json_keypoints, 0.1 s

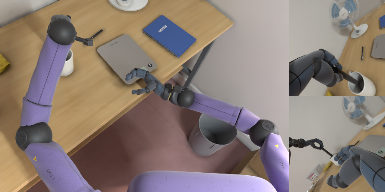R 627 196 117, -37 93 1, 93 37 1, 46, tips 17 9 106, 26 71 107, 7 71 107. L 728 442 217, 15 17 -97, -97 -15 -18, 7, tips 16 -26 106, 26 -49 107, 7 -49 107. Camera 96 283 948, 50 -13 -86, 1 -99 16
{"right": {"points": [671.5, 84.8, 115.9, 596.5, 184.1, 116.3, 657.4, 208.4, 117.0], "thumb": [16.6, 9.3, 105.6], "index": [26.3, 70.5, 106.6], "middle": [7.2, 70.5, 106.6]}, "left": {"points": [709.3, 421.8, 333.7, 714.6, 439.9, 214.4, 741.0, 443.9, 219.2], "thumb": [15.6, -26.4, 105.5], "index": [26.3, -49.1, 106.6], "middle": [7.2, -49.2, 106.6]}}

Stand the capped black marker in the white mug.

{"right": {"points": [671.4, 84.6, 116.1, 596.5, 183.9, 116.4, 657.4, 208.2, 117.1], "thumb": [16.5, 9.4, 105.6], "index": [26.3, 70.6, 106.6]}, "left": {"points": [706.8, 421.8, 295.9, 717.4, 440.3, 177.4, 736.8, 443.2, 181.3], "thumb": [20.3, -50.9, 96.3], "index": [26.3, -32.9, 98.4], "middle": [7.2, -39.9, 102.5]}}
